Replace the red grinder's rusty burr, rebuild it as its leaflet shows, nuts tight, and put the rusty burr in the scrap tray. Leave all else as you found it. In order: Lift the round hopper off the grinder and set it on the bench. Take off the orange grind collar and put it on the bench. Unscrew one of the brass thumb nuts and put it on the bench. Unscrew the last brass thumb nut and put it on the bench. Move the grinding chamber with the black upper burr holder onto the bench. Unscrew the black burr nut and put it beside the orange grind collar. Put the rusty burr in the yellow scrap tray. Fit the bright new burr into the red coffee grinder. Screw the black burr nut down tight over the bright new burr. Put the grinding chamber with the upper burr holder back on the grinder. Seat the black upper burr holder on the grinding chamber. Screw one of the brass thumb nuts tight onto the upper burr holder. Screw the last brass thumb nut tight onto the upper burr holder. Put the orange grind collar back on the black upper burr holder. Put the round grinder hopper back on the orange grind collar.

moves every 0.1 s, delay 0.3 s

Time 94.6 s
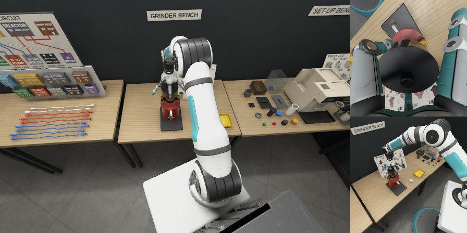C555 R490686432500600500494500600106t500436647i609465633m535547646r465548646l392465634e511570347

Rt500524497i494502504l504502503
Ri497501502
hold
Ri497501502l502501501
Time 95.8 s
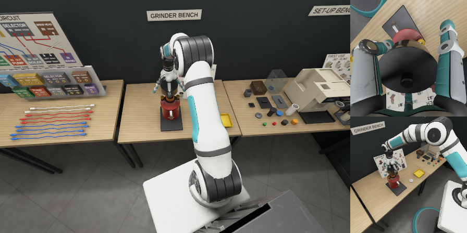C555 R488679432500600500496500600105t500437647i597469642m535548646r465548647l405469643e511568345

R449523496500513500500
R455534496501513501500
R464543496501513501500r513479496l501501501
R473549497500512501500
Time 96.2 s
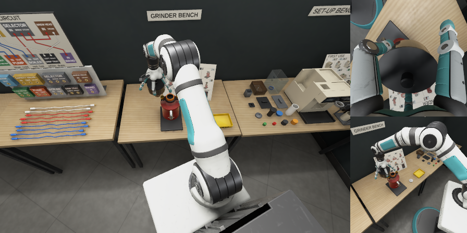C555 R466679430501600499513501599105t500437647i597469642m535548647r465548647l405469643e502571345

R482554498500511501500
R488557499501510501500l499500499
R493557499501509501500
R497554499501508500500
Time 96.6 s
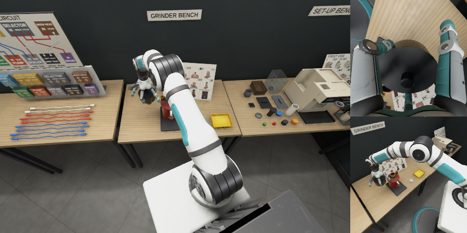C555 R451699429500600499531501595105t500437647i597469642m535547647r465548647l406470643e492585349

R501542499501505500500l502500501
R502528499500502501500
R502513500
hold
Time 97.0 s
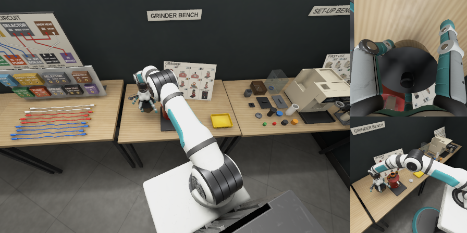C555 R447723429501600499544500590105t500437647i597469642m535547647r465548647l405470643e488603353

hold
hold
hold
hold
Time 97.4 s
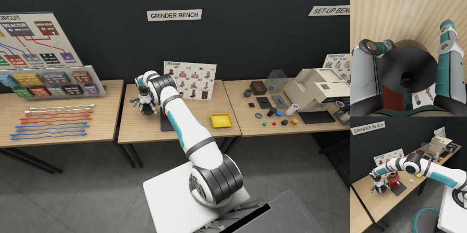C555 R447729429500600499544501590105t500437647i597469642m535547647r465548647l407470644e487609354

R502498500
hold
hold
hold
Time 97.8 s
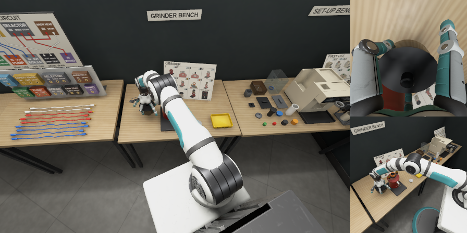C555 R448729429500600499544501590105t500437647i597469642m535547647r465548647l407470644e488609354

R502508499m488480496r512479496l501500500
R502517499501500500500
R502518499
R501512500t500518498m491485498r509484498l501500500
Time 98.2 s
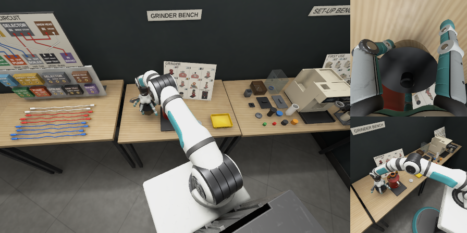C555 R448729429500600500544501590105t500437647i597469642m535547647r465548647l407470644e488609354

R501506500t500506500m497495500r503495500l500500501
Rt500499500m500501500r500501500l499500500
R501499499r500501500
Rm501501500r500501500
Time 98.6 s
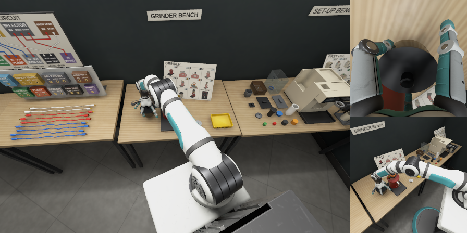C555 R448736429500600500544500590105t500436646i597469642m535547647r464548647l409470644e487614355

Rt500500501r500501500
Rt500498500m502502500r498502500
Rt500494500i505498496m505507500r495506500l493498496
Rt500492500i509497493m507509500r494509500l489496493
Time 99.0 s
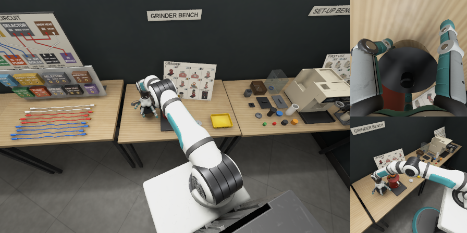C555 R448736429500600500544500590109t500435646i597469642m536549647r463550647l408470644e487615355

Ri513496490l485495490
Rt500498500i511496491l487496490
Ri508497494
R502497499l494498495
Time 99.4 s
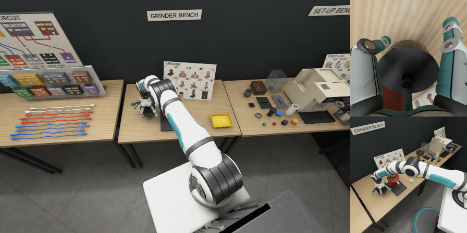C555 R448737429500600500544500590126t500428647i602467638m541556647r458557647l400467640e487615355

R502486499
R501471500i501500499
R501456500500499500500l499500499
R502447499499498500500t500502500m499499500r501499500l499500499
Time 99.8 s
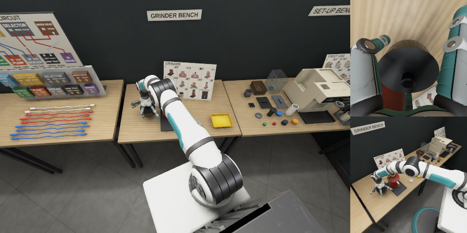C555 R448736429500600500544500590130t500427647i612464630m543558647r457559647l389464631e487615355

R505442499499494500500t500505500m497497500r503496500
R508442500500491500500t500508500m495494500r505493500
R514443500500489500500t500510500m494492500r506492500
R521446500499488500500t500508500m494491500r506491500
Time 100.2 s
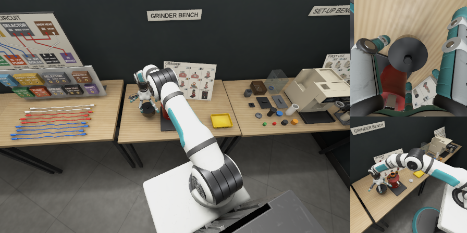C555 R448716429500600500542500591128t500428647i611464631m542558647r458559647l388464629e488601353

R532452501499487500500t500506500m493491500r506491500
R541459502500486499500t500504500m493491500r507491500
R548469503500486499500t500505500m497496500r503496500
R553479503499487500500t500506500m497496500r503496500
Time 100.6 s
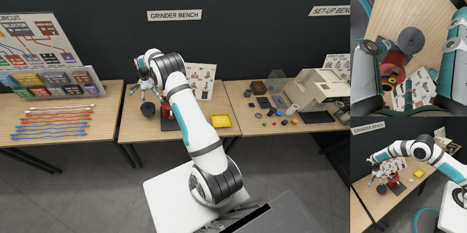C555 R455692430499600500526500597105t500439647i611464631m536549647r464549647l387463629e493583349

R556490503499489500500m498497500r502497500
R553498502500490500500t500505500
R538506501500492499500t500503499i501499499m498497499r502497499l501500500
R522510500500494499500t500510498i499500501m495492498r506492498l504501504
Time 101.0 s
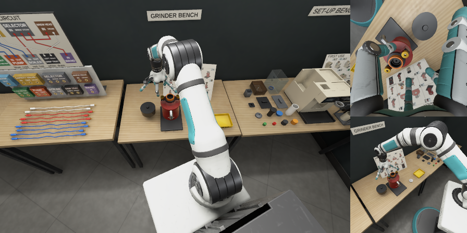C555 R476681431499600500505500600090t500445647i611464631m531542647r469542647l387463629e504571345

R509508500t500501500i502500498m500499500r501499500l499500500
R503502500500499500500i502500498m502502501r498502501
R501499499r497504501
Ri503499497
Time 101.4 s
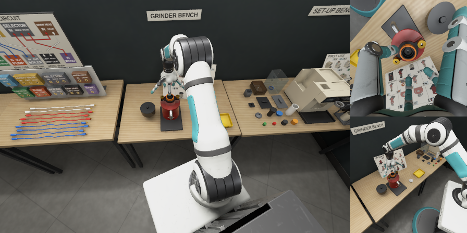C555 R490684431500600500494500600076t500453646i611464631m527537646r473537646l389464630e511569346

hold
Rl498499498
hold
hold
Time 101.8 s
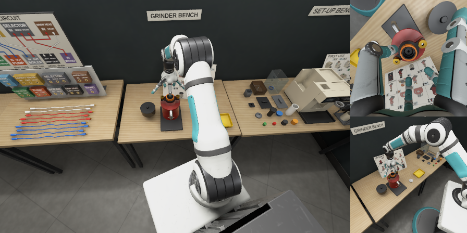C555 R490684432500600500494500600084t500450647i611464631m529540647r471540647l388464631e511569346

hold
hold
Rl501500500
hold
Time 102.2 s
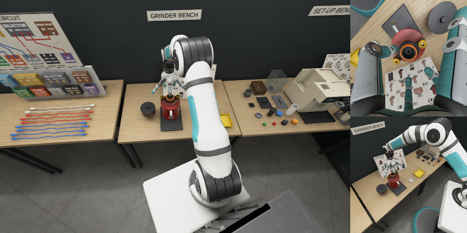C555 R490684432500600500494500600084t500450647i612464630m529540647r471540647l387463629e511569346

hold
R501511499t500503500i501499499m498497500r502497500
R501523499t500505500m497496500r503496500l499500500
R501531499t500505500m497496500r503496500
